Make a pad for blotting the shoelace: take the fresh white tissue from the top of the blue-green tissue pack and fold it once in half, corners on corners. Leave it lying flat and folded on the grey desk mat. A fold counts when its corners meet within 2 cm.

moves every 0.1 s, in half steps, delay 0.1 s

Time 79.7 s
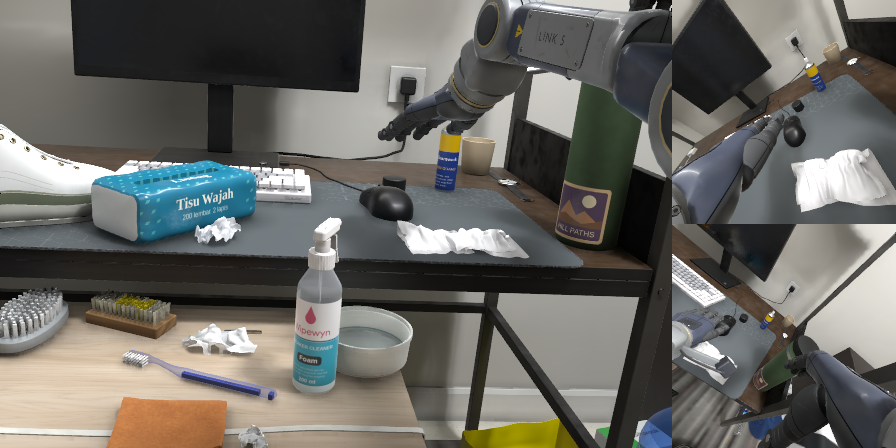C517 R587495435500600500492500600096t515488623i521606624m504606625r487607622l472604602e620498362 L531540455498599512540512409029t555396574i527357597m504347602r483355598l460379588e559509350

L439450514477480494500
L464470507485488495500
hold
hold
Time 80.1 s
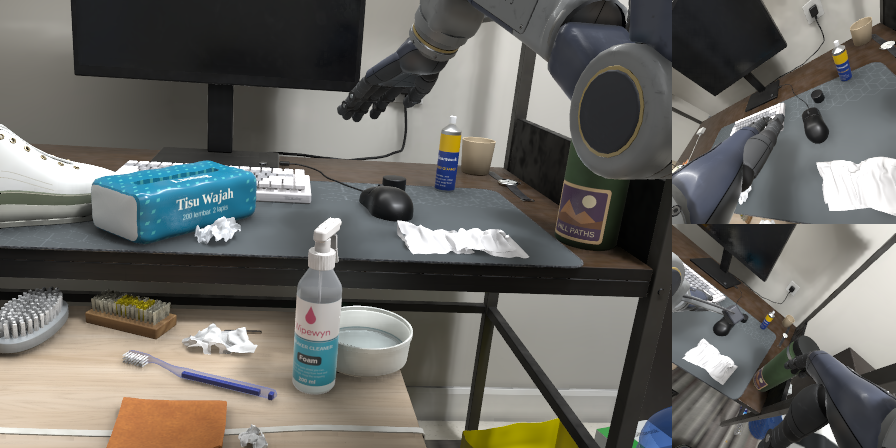C517 R587495435500600500492500600096t515488623i521606624m504606625r487607622l472604602e620498362 L522533456501600500549500413029t555396574i527357597m504347602r483355598l460379588e555510362

hold
hold
hold
hold
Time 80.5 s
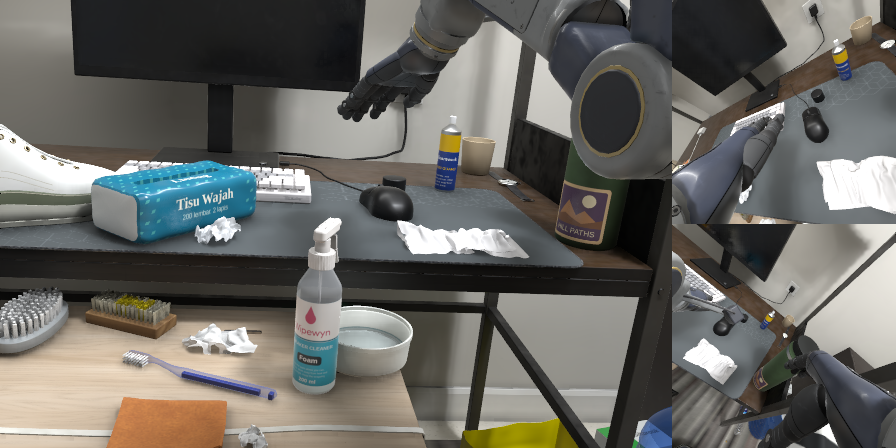C517 R587495435500600500492500600096t515488623i521606624m504606625r487607622l472604602e620498362 L522533456500600500549500413029t555396574i527357597m504347602r483355598l460379588e555510363

L502500499
hold
hold
hold
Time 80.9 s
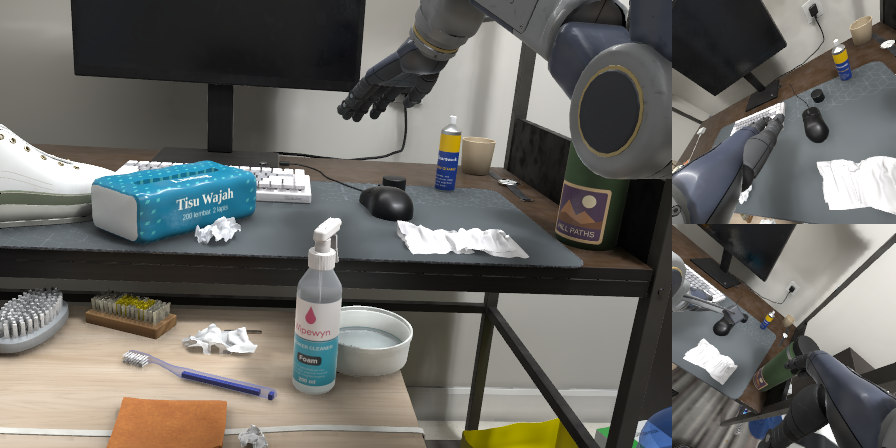C517 R587495435500600500492500600096t515488623i521606624m504606625r487607622l472604602e620498362 L522533456500600500549500413029t555396574i527357597m504347602r483355598l460379587e555510363

hold
hold
hold
hold
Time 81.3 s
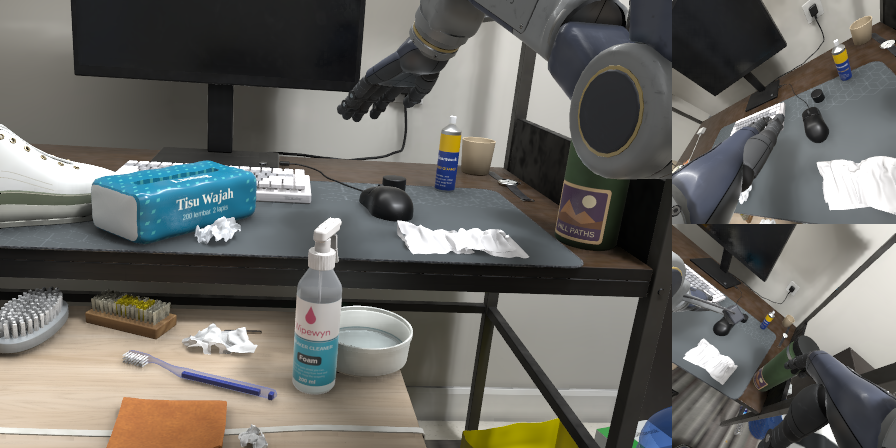C517 R587495435500600500492500600096t515488623i521606624m504606625r487607622l472604602e620498362 L522533456500600500549500413029t555396574i527357597m504347602r483355598l460379587e555510363

hold
hold
hold
hold
Ll500500499
Ll500499498
done
